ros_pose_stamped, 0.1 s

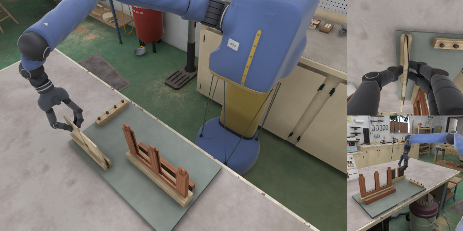R 948 -349 158, 2 34 -94, -100 4 0, 7, tips 0 -14 176, 15 15 177, -15 16 177. Base. Camera 1107 356 890, -48 -42 -77, -63 78 -3
pose: {position: {x: 0.9479, y: -0.3494, z: 0.1578}, orientation: {x: -0.682, y: 0.710, z: 0.119, w: 0.127}}
gripper: {position: 0.0067}
thumb: {thumb_x: 0.0000, thumb_y: -0.0136, thumb_z: 0.1760}
index: {index_x: 0.0152, index_y: 0.0155, index_z: 0.1774}
middle: {middle_x: -0.0152, middle_y: 0.0158, middle_z: 0.1772}
base: {forward: 0.0000, left: 0.0000, turn_left: 0.000}

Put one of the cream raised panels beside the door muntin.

pose: {position: {x: 0.9476, y: -0.3496, z: 0.1796}, orientation: {x: -0.682, y: 0.710, z: 0.119, w: 0.127}}
gripper: {position: 0.0000}
thumb: {thumb_x: 0.0000, thumb_y: 0.0097, thumb_z: 0.1646}
index: {index_x: 0.0152, index_y: -0.0019, index_z: 0.1699}
middle: {middle_x: -0.0152, middle_y: -0.0017, middle_z: 0.1703}
base: {forward: -0.0001, left: 0.0000, turn_left: 0.000}
